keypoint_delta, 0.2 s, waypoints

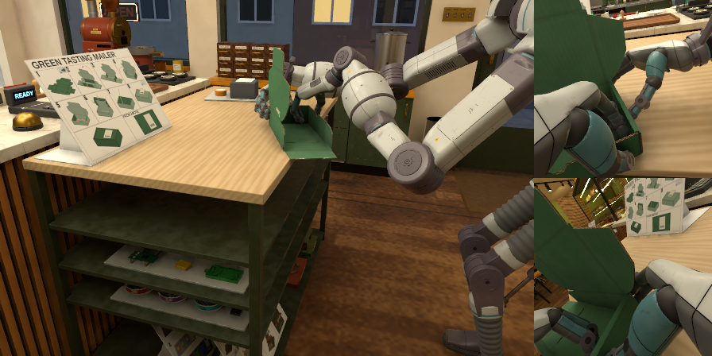R 54 326 1415, 38 48 -79, -91 4 -42, 89, tips 20 4 153, 30 114 154, 6 113 155. L 150 341 1399, -1 93 37, 100 -1 4, 24, tips 20 -34 153, 29 -79 154, 6 -79 155. Base. Camera 1240, 0 39 92, 100 -1 0

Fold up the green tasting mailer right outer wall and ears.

R501501499495499496503499501t502502500i501497501m500499500 L499502500495500501504500501t501499500i500498500m500500500 B500500500
